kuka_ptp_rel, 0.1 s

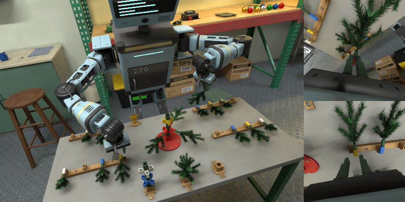R joints 98 40 -89 83 88 -91 36, 504 -262 93, -26 -3 -97, 11 -99 0, 30. L joints 112 59 -92 137 94 -110 18, 305 297 225, -21 34 -92, -87 -49 2, 11. Torso joints 426. Base. Camera 1113 -186 769, -82 15 -56, 24 97 -9

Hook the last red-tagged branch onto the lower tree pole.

R: PTP_REL {A1 -0.38, A2 -0.44, A3 -0.05, A4 -1.24, A5 0.12, A6 0.26, A7 0.45}
L: PTP_REL {A1 1.86, A2 -5.62, A3 -1.59, A4 0.44, A5 0.13, A6 1.98, A7 0.44}
L: GRIP(0.0)
